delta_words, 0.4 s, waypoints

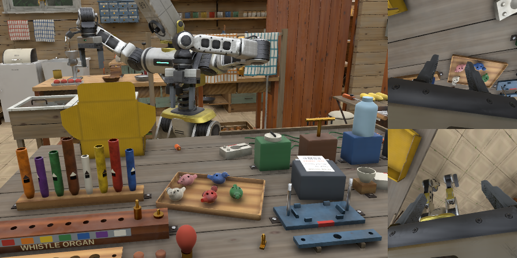R -452 154 1458, 0 100 0, -81 0 58, 110. L -46 253 1069, -5 99 -13, 95 0 -33, 54. Base. Camera 469, -1 30 95, 100 2 0

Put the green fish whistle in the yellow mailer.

R right 0 L right 67 down 48 near 127 tipnear 8 ccw 10 tipleft 1 B500500500
